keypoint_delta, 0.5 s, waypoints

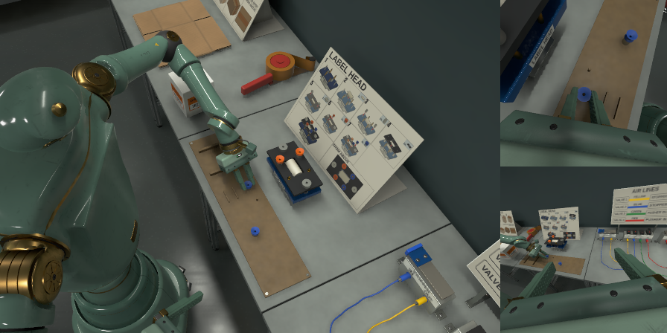R -51 738 211, 66 41 63, 71 -5 -71, 110. L -10 1124 742, 32 84 -44, -82 1 -58, 22. Base. Camera 2000, 0 81 58, 100 0 0

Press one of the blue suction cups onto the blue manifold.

R499500500501500499501500499 L506436500519500512483500487 B500499500
